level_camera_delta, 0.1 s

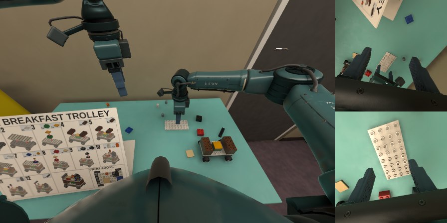R 51 424 377, 1 100 -1, 5 1 100, 60. L -138 184 293, 0 100 0, -34 0 94, 68. Base. Head -3 46. Camera 500, 0 72 70, 100 0 0

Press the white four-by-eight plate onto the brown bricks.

R498520501501492500500 L500500500 B500500500
